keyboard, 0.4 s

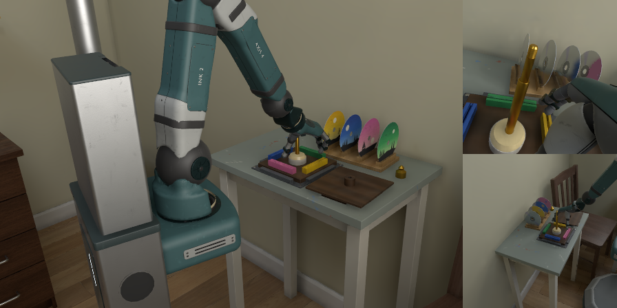R 174 499 1162, -11 92 37, 96 -1 30, 96, tips 15 -10 123, 24 105 125, 6 98 125. Base. Camera 565, -2 39 92, 100 6 0

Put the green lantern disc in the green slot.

> d4 r5 e1 j1 x21 thumb 0 17 2 index 1 -12 1 middle 0 -10 0
